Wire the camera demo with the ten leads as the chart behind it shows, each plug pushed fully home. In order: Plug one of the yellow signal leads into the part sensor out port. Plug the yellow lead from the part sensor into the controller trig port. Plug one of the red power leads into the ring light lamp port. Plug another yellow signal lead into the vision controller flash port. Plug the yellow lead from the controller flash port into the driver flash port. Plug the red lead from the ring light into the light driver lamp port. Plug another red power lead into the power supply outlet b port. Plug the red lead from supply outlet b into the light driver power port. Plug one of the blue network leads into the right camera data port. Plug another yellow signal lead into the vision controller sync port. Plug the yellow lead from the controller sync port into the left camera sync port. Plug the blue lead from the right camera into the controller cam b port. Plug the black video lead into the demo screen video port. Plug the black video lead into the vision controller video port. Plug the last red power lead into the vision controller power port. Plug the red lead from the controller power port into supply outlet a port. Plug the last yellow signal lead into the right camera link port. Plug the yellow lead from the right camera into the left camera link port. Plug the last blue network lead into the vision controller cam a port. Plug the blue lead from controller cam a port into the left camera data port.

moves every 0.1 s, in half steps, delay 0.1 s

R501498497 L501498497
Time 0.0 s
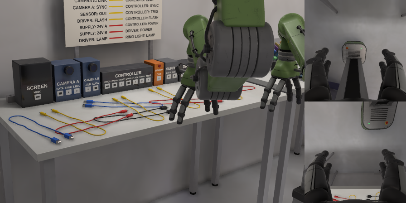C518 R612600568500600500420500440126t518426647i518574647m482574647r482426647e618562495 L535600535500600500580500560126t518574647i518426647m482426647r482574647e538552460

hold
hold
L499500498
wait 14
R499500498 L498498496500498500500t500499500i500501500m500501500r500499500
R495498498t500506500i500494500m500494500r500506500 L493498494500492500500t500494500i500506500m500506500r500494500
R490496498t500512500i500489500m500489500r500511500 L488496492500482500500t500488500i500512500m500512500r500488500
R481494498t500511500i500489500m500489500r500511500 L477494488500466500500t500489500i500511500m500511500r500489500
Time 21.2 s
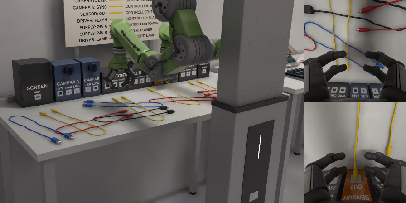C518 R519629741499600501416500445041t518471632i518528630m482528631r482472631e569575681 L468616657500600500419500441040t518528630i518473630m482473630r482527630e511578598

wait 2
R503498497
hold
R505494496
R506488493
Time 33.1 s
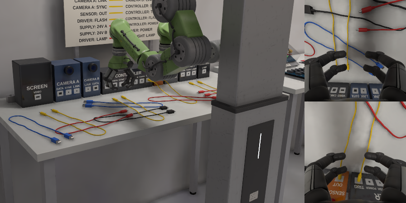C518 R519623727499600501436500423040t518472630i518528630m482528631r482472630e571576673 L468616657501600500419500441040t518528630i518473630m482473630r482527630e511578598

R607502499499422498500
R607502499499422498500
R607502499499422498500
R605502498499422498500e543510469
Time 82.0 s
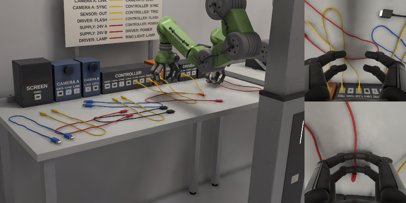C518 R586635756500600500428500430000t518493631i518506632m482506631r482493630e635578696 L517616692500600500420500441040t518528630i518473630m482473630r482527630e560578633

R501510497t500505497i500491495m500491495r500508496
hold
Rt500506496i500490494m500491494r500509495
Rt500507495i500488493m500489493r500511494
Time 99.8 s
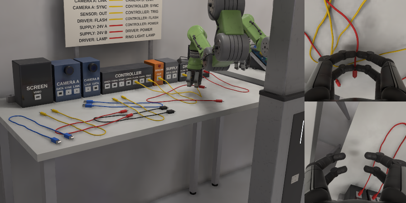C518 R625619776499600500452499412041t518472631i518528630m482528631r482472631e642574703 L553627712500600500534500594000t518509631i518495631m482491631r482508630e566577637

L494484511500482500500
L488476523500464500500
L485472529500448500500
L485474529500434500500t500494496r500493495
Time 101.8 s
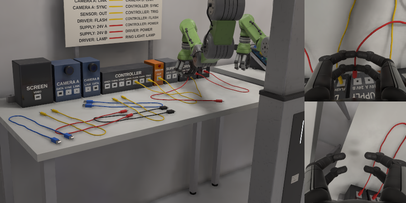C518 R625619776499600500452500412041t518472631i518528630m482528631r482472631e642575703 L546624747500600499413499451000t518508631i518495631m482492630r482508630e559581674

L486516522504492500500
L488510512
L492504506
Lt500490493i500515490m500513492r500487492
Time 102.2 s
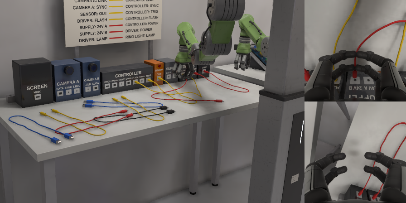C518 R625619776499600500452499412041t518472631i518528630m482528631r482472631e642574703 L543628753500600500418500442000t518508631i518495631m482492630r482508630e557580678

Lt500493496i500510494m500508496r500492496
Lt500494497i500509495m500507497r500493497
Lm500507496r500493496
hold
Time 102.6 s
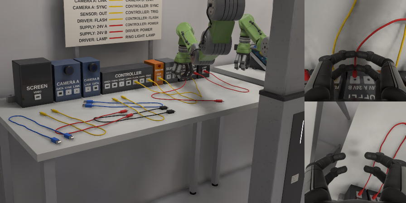C518 R625619776499600500452499412041t518472631i518528630m482528631r482472631e642574703 L542629753500600501418500442000t518509631i518495632m482492631r482508631e557580678

hold
L498498496
hold
L498498496500498500500
hold
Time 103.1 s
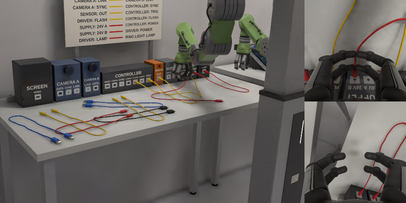C518 R625619776499600500452499412041t518472631i518528630m482528631r482472631e642574703 L542629753500600501418500443000t518509632i518495632m482492631r482508631e557580678

hold
L499498498
L498498501500502500500
L497498503
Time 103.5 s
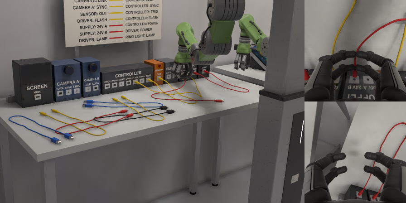C518 R625619776499600500452499412041t518472631i518528630m482528631r482472631e642574703 L542629754500600501419500442000t518509632i518495632m482492631r482508631e557580678

L495498504
L492500506
L491500509
L491500509503500501500i500510493m500508495r500492495
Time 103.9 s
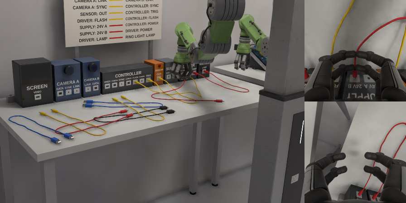C518 R625619776499600500452499412041t518472631i518528630m482528631r482472631e642574703 L541629755500600500418500442000t518509632i518495632m482492631r482508631e557579680

L489498509t500492495i500512492m500510494r500491494
L488494512t500491494i500513491m500511493r500489493
L489492514501500502500t500490493i500514490m500512492r500488492
L487492515t500489493i500516489m500514491r500486491
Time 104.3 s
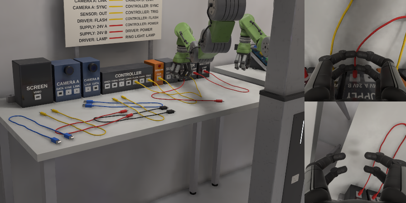C518 R625618775499600500452500412041t518472631i518528630m482528631r482472631e642574703 L541629756500600500418500442000t518508631i518495632m482492631r482508631e556578681

Lt500489492i500517488m500515490r500485490
L493496503
L496496500
L498498496
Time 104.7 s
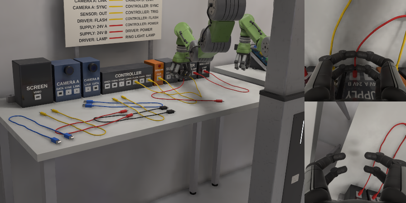C518 R625618776499600500452499412041t518472631i518528630m482528631r482472631e642574703 L540629757499600501418500442000t518508631i518495631m482492630r482508630e556577682

L502500495
hold
hold
Lt500491494i500515490m500513492r500487492
Lt500497496i500506494m500505495r500495495
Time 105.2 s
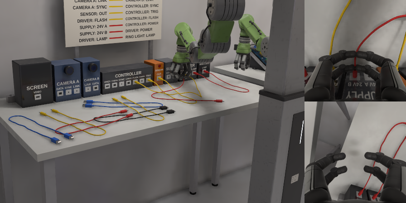C518 R624619776499600500452499412041t518472631i518528630m482528631r482472631e642574703 L540629757499600501418500442000t518508631i518495631m482492630r482508630e556578681

Lt500510500i500490498m500491499r500509499
Lt500518499i500478499m500482500r500518500
Lt500519501i500477501m500480502r500520502
Lt500511500m500487501r500513501
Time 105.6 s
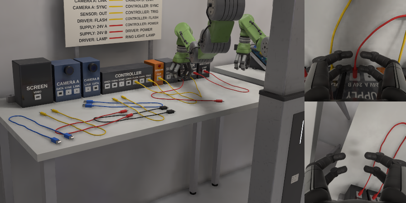C518 R625619776499600500452499412041t518472631i518528630m482528631r482472631e642574703 L540629756499600501418500442024t518522631i518482630m482481630r482519630e556578681

Li500494500
hold
hold
Lt500499500
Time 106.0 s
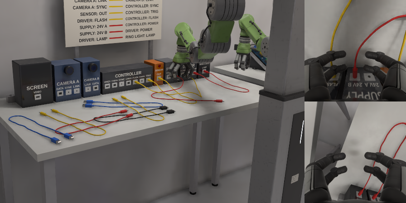C518 R625619776499600500452499412041t518472631i518528630m482528631r482472631e642574703 L540629756499600501418500442041t518529631i518472630m482472630r482528630e556578681

hold
L500498496
hold
L502498495
L502496495
L503490492
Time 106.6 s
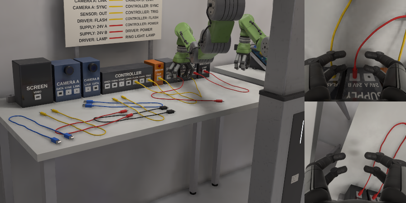C518 R625619776499600500452499412041t518472631i518528630m482528631r482472631e642574703 L540629756499600501418500442040t518528631i518472630m482472630r482528630e556579680

L506482489
L509476481499504498500
L513474472499510498500
L518478457497526499500
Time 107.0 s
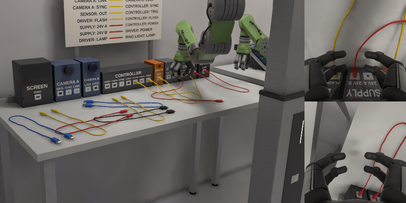C518 R625619776499600500452499412041t518472631i518528630m482528631r482472631e642574703 L542626754499600501418500443040t518528631i518472630m482472630r482528630e557579679

L522484442497544499500
L524492427498560501500
L526498422498572501500
L527502419497576499500
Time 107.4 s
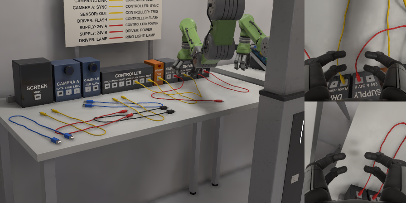C518 R625619776499600500452499412041t518472631i518528630m482528631r482472631e642574703 L546622742499600501404500471040t518528631i518472630m482472630r482528630e560582669

L526502422497576499500
L525502425498576501500
L526502427498576501500
L526500427498576501500
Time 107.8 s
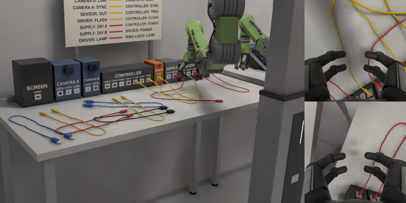C518 R625619776499600500452499412041t518472631i518528630m482528631r482472631e642574703 L552623726500600501404499527040t518528631i518472630m482472630r482528630e563584653

Re500502500 L527500428497576499500e514480430
L529502429497576499500
L530502431498576501500
L531504433498576501500
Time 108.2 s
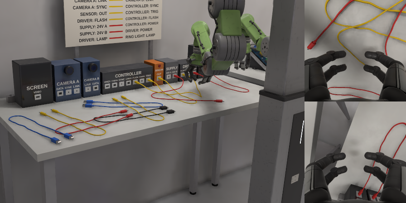C518 R625618776499600500452499412041t518472631i518528630m482528631r482472631e642574703 L558623711500600501434499575040t518528631i518472630m482472630r482528630e566582637

L532500435498574501500
L534502436498572501500
L533504438497564499500
L530510445499548498500
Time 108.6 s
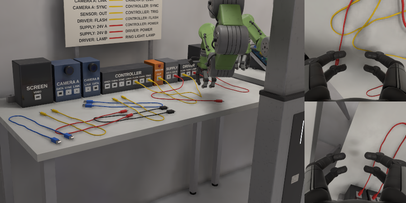C518 R625619776499600500452499412041t518472631i518528630m482528631r482472631e642575703 L565623697499600501484499599040t518528631i518472630m482472630r482528630e568580622

L524514452500530500500
L517514466500514500500
L510512478
L506508489497500499500
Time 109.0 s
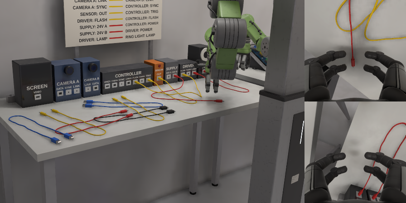C518 R624619776499600500452499412041t518472631i518528630m482528631r482472631e642575703 L571626687499600501510499599040t518528631i518472630m482472630r482528630e568580611

hold
hold
L499498498
Lt500497500i500503500m500503500r500497500
